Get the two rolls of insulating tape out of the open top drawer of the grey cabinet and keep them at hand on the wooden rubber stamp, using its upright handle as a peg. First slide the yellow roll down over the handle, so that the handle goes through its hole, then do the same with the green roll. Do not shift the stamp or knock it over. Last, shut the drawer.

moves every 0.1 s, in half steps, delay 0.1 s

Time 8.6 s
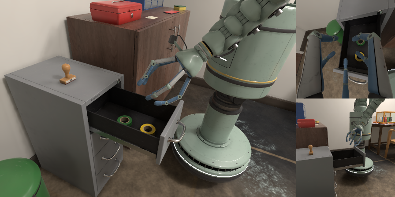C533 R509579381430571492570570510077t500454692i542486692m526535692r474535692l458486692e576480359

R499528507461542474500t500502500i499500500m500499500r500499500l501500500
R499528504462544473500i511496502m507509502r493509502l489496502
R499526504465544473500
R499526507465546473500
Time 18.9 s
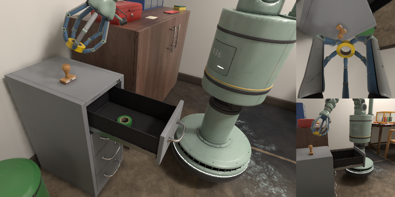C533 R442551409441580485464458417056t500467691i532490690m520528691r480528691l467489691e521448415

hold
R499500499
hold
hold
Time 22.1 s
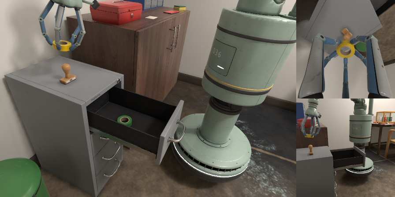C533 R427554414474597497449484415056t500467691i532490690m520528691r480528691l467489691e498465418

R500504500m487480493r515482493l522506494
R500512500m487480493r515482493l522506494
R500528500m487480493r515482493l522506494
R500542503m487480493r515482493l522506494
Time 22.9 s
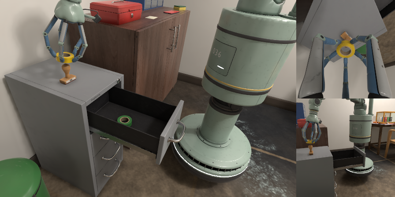C533 R428567414475597497449484415056t500467691i532490690m520528691r480528691l467489691e497472418

R496532499m487480493r515482493l522506494
R496530499m487480493r515482493l522506494
R497528500m487479493r515482493l522506494
R499528499m487479493r515482493l522506494
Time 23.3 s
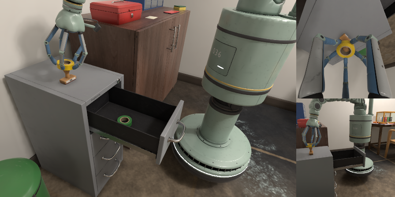C533 R427574414474597497449484415056t500467691i532490690m520528691r480528691l467489691e496479418

R499528499m487479493r515482493l522506494
R497528500m487479493r515482493l522506494
R497528500m487479493r515482493l522506494
R499526499m487479493r515482493l522506494
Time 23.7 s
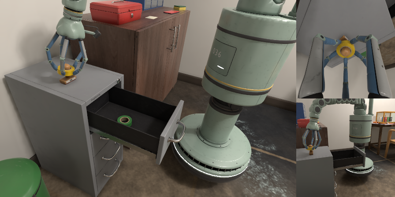C533 R427580414475597497449484415056t500467691i532490690m520528691r480528691l467489691e496484418

R500522500499500501500m487479493r515482493l522506494
R501516501t500513497i479507494m489481494r513484495l520505495
R501510501t500506499i491503498m495492498r506493498l509502498
Rt500499500i501500500m500500501r500501500l499500500
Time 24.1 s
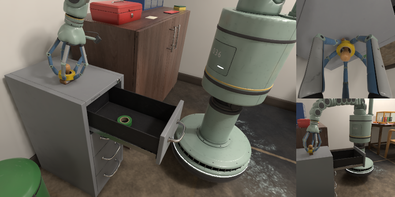C533 R427584414474597497449483415056t500467691i532490690m520528691r480528691l467489691e496488418

Rt500499500m501501500
Rt500498500i502499500m501501500r499501500l499500500
Rt500498500i502499500m501501499r499501500l498499500
Rt500496500i503499500m502503500r498503500l497499500
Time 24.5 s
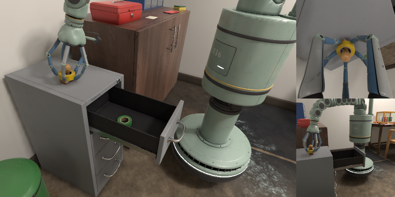C533 R427584414474597497449484415061t500465691i534489691m522530691r478530691l465489691e496489418

Rt500493500i506498500m503505500r496505500l494498500
Ri505498501r497504500
hold
hold
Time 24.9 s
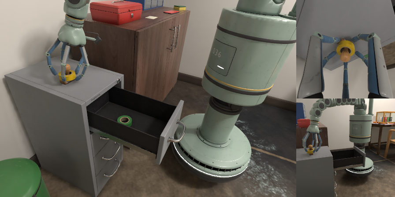C533 R427584414474597497449483415073t500458691i540487691m525534691r475535691l459487691e496488418

Ri501500500
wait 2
R501488499
R503470500
R506442500
R514428500
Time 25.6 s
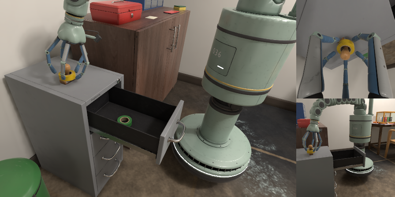C533 R427581414474596497449483415073t500458691i541487691m525535691r475535691l459487691e496485418

R535428495500502497500
R563454488e532412489
R581494478500502494500
R590532472498502493500
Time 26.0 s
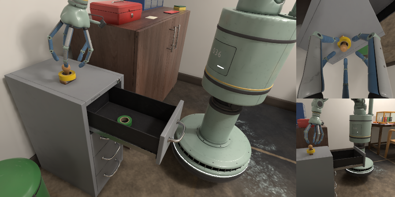C533 R434568413474597496449483416073t500457691i541487691m525535691r475535691l459487691e500467418

R594552473500504492500
R597552470500504492500
R595550472498502493500
R594552473498502493500
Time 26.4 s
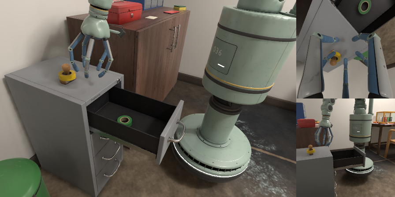C533 R453576407478598496446485417073t500457691i541487691m525535691r475535691l459487691e506462416

R594552473498504493500
R591552473498504493500
R584560478498502493500
R574572479497502494500
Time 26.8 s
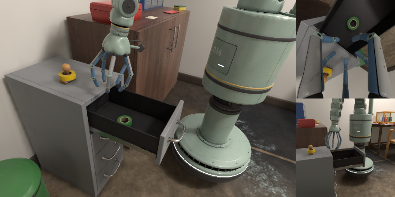C533 R473588401482598496444486419073t500457691i541487691m525535691r475535691l459487691e510464413

R556582484
R538582492497502497500
R515564495
R504540498
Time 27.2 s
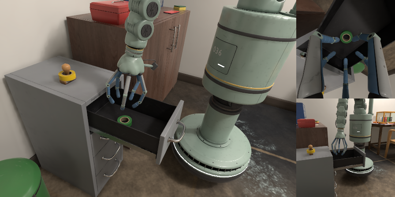C533 R486604398485599496442487419073t500457691i541487691m525535691r475535691l459487691e511475407

R501520499500500500500
hold
hold
hold
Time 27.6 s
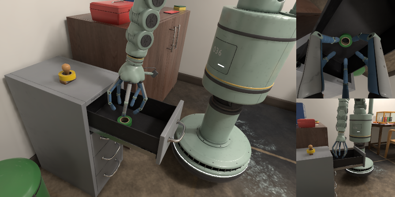C533 R486609397485599495442487420073t500457691i541487691m525535691r475535691l459487691e510481407

hold
R500512500
R500526500
R500548500
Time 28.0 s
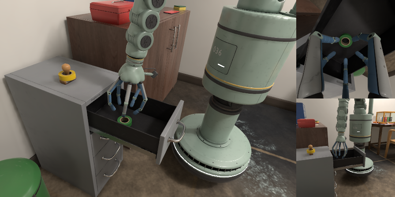C533 R486611397485599495442487419073t500457691i541487691m525535691r475535691l459487691e510481407

R499562501
R497562503
R496548502t500502500i498501500m499498500r501498500l502501500
R501536501t500507500i492503500m495493500r505493500l507502500
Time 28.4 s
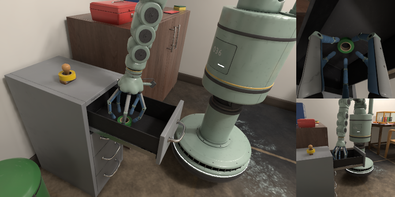C533 R486622397485599495442488419073t500457691i541487691m525535691r475535691l459487691e510492405

R500524500t500511500i489504500m493490500r507491500l511503500
R501514499t500506500i494502500m497496500r503496500l505502500
Rt500503499i495502498m497495498r503496498l505502499
Rt500509497i487504496m491488495r509488495l514504496
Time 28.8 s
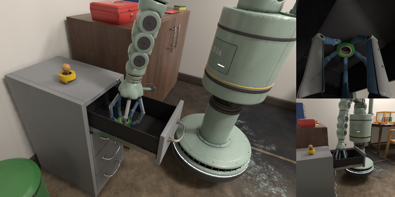C533 R486627397485599495442487419059t500465691i534489691m521529692r479529692l465489691e510498404

Rt500515495i478507493m486480492r514480492l523507493
Rt500515496m486481494r514481494
R500494500m487482494r513482494l521507494
R500482500
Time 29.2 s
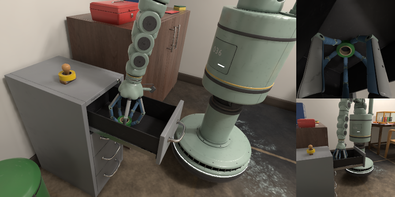C533 R486627397485599495442487420055t500466690i533489690m520527690r480527690l467489690e510498404

R499460501
R500434500i479507494
R499414499
R497404500
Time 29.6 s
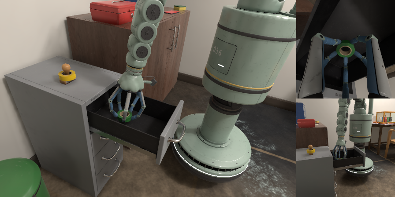C533 R486617397485599495442487420055t500466690i533489690m520527690r480527690l467489690e510490406

R484398502
R479398508500502500500
R462402511500504500500
R444408516500506503500
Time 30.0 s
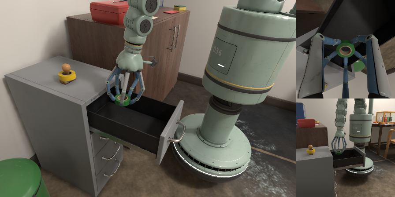C533 R483596398484599495442486420055t500466690i533489690m520527690r480527690l467489690e511471409

R430420516500506503500
R420430521500508503500
R414440524500508503500
R413444525502508504500
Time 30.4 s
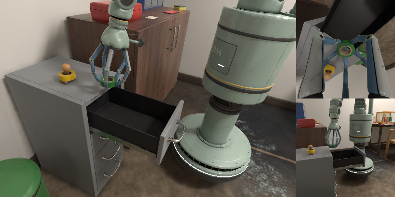C533 R468580402482598495438485423055t500466690i533489690m520527690r480527690l467489690e511460416

R410444525500508506500
R409444524500510506500
R407442525500510506500
R410444525500508506500
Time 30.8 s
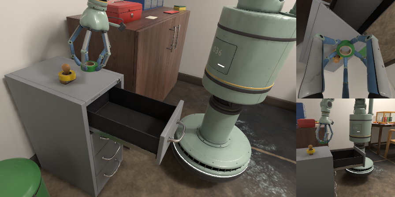C533 R449568408479598496434483427055t500466690i533489690m520527690r480527690l467489690e507458417

R413446525500508506500
R420450521500508506500
R434460515500506506500e473524502
R455474513500504506500e482514508
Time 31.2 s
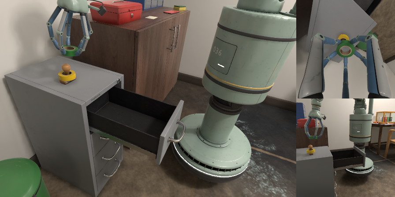C533 R432557412476597497430480431055t500466690i533489690m520527690r480527690l467489690e501463416

R475486506e487508507
R492498503e496506504
Re499498501
hold
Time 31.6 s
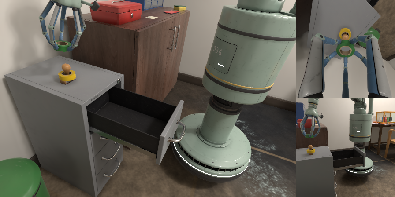C533 R427554414474597497430479432055t500466690i533489690m520527690r480527690l467489690e498466417

hold
hold
hold
R500510500
R501520501
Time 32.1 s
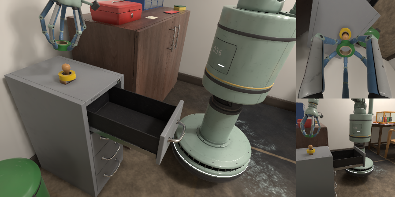C533 R427554414474597497430479432055t500466690i533489690m520527690r480527690l467489690e498465417

R501536501
R501548501
R501558501t500515496i479506494l522506493
R503556500
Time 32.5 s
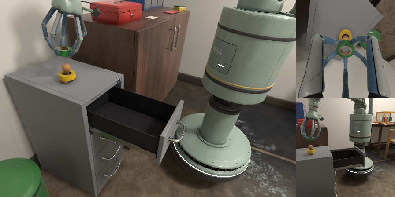C533 R427561414474597497430479432055t500466690i533489690m520527690r480527690l467489690e498470417

R503546500
R499538499
R496532499
R496530499
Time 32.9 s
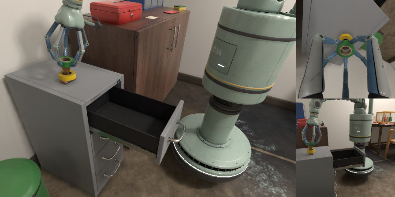C533 R427571414474597497430479432055t500466690i533489690m520527690r480527690l467489690e497477417

R497526500
R497526500
R497522500
R497518500t500511497i484505496m491486496r509487496l516505495
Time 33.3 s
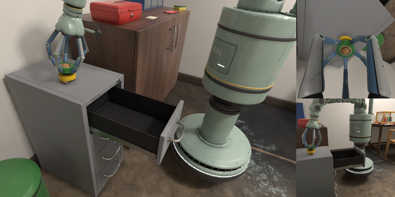C533 R427577414474597497430479432055t500466690i533489690m520527690r480527690l467489690e496483417

Rt500504499i495502499m497495499r503496499l506502499
R499502501t500499500i501500500m500501500r500501500l499500500
Rt500499500i501500500m501501500r499501500l499500500
Rt500498500i502499500m501501500r499501500l498499500
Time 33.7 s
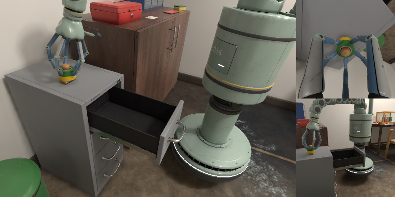C533 R427579414474597497430479432058t500465690i534489691m521528691r480528691l466489691e496485417

Rt500498500i502499500m501501500r499501500l498499500
Rt500494500i505498500m503505500r497504500l495498500
Rr497505500
Rt500496501i504499501r497504501l496499501
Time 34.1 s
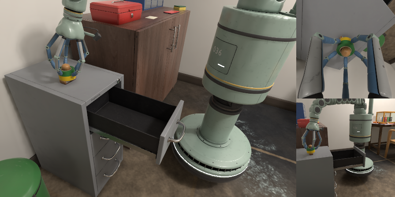C533 R426579414474597497430479432063t500462690i537488691m522530691r478530691l463488691e496485417

Rt500498501m501502501
Rr499501501
Rm501501500
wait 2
R501488499
R503472500
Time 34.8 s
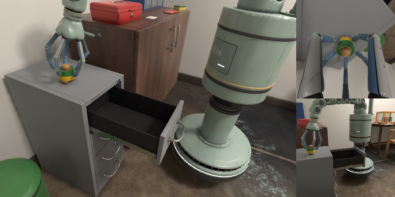C533 R426579414474597497430479432074t500457691i541487692m525535691r475535692l459487692e496485417

R508444500496500499500
R518428501490500496500
R542438490489498495500
R566464480490498493500
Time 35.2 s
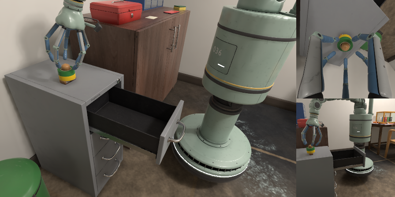C533 R428569414474596494430477433074t500457691i541487692m525535691r475535692l459487692e497473419

R584490469490498490500
R594508468488496489500
R601520463493496490500
R602522462496498493500
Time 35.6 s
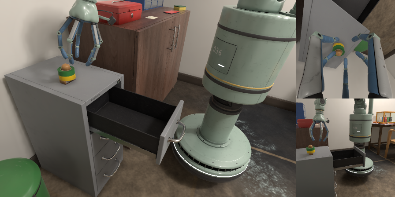C533 R445565408479597486430475433074t500457691i541487692m525535691r475535692l459487692e503458423

R601524460497498494500
R598522463498498496500
R599522462500498494500
R599520462498498496500
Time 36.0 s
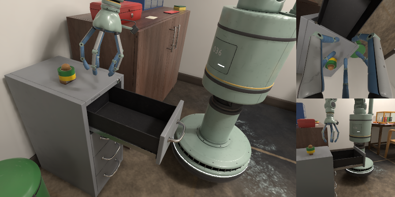C533 R466570399482597484430476432074t500457691i541487692m525535691r475535692l459487692e510452422

R602524462497496494500
R602524462
R598522460497498494500
R601522460497498494500
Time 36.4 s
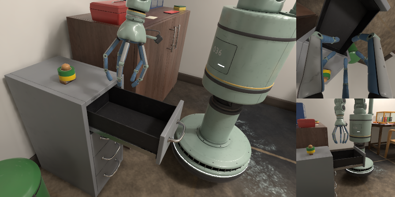C533 R487575391485597482431477431074t500457691i541487692m525535691r475535692l459487692e517450416

R602522462497498494500
R601522463497496494500
R601524463497496494500
R599524462497498494500
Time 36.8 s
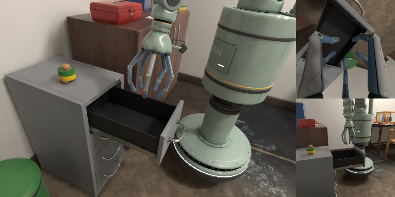C533 R509580383488597481431478431074t500457691i541487692m525535691r475535692l459487692e524452408

R601522460
R599522459497498497500
R602526462e539532438
R598530463497498500500
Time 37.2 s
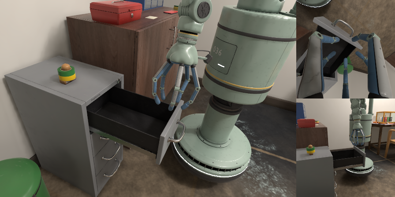C533 R530585375490597480432479430074t500457691i541487692m525535691r475535692l459487692e532456397

R597542465
R590556466497498500500
R574570471499498501500
R559586478
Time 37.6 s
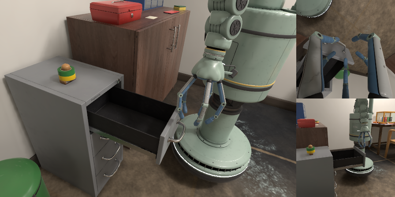C533 R550593367490597479433478430074t500457691i541487692m525535691r475535692l459487692e541467382

R538594486500500503500
R521592492502500504500
R511572497
R501548499
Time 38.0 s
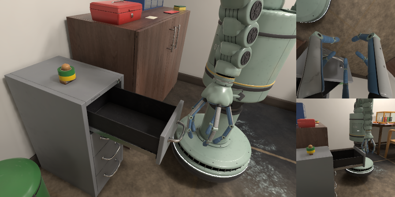C533 R559612364488597480433477429074t500457691i541487692m525535691r475535692l459487692e548487372

R500524500
R501510501
hold
hold
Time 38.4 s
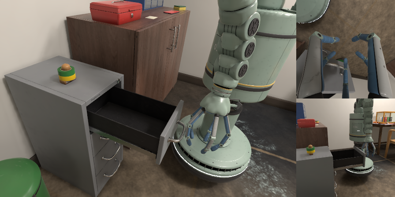C533 R559619364487597480433477429074t500457691i541487692m525535691r475535692l459487692e549494372

hold
R490500505499500501500
R479500511500500503500
R464500518502500504500
R448498523502500504500
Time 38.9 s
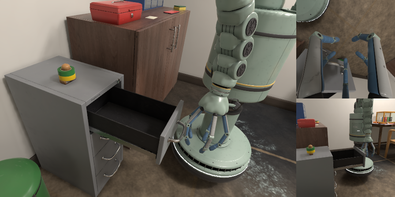C533 R557619365486597480434476429074t500457691i541487692m525535691r475535692l459487692e548494373

R425498531502500507500l496499500
R412500538502500510500l494498500
R402502543503500511500l492497500
R397502545503500511500l491497501
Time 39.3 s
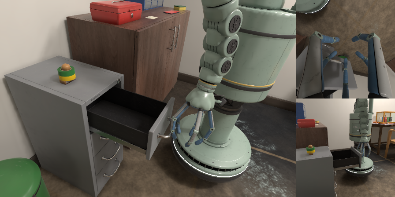C533 R544618371482597481434474429074t500457691i541487692m525535691r475535692l464488691e539494380

R394500546503502511500l489497501
R395500547503502511500l489497501
R398500547503500511500l490497501
R398500547505500510500l490497501
